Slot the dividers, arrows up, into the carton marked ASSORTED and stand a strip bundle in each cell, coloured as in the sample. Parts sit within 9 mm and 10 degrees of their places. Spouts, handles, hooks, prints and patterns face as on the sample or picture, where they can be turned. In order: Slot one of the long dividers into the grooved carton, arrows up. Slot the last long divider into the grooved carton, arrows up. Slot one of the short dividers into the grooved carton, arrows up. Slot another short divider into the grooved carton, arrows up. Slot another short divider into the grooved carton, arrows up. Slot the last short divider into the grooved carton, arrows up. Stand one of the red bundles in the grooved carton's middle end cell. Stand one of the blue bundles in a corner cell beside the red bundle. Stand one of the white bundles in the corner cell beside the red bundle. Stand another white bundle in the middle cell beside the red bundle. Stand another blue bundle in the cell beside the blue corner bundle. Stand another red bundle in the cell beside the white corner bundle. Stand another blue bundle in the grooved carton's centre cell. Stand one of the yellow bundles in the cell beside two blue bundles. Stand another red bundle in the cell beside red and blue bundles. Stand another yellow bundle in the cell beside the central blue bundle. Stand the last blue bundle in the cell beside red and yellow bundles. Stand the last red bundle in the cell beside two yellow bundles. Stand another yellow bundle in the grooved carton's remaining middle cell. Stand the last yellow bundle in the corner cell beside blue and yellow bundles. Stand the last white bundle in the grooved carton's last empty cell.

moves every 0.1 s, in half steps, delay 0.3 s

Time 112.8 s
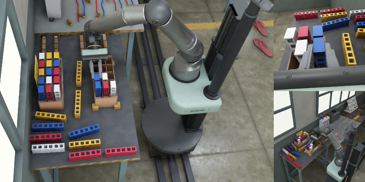C554 R487787467514542410401503486022e544707490

R500500500
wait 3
R500500500500500500510
R500500500500500500504
R499492502
R499468504
R499440504
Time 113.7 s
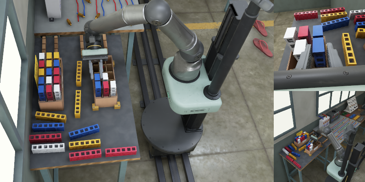C554 R488787467513542410401502486026e544706490

R499414502
R504410493503496503500
R514434477509490513500
R520464462513484520505
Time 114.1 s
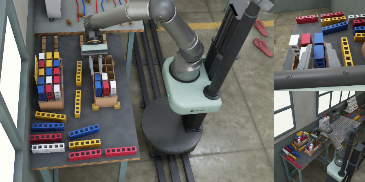C554 R487775467513542410401503486026e551701493

R522486454517480523500e540484488
R523498452519478524500
R525502453519478524500
R522502456518478525500
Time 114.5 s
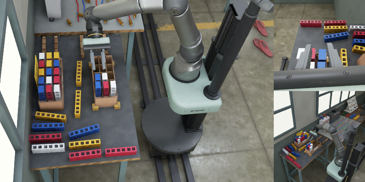C554 R491765460517553417404491475031e562696493

R522504454518478525500
R522508454519478524500
R522512454519480524500
R522518454519480524500
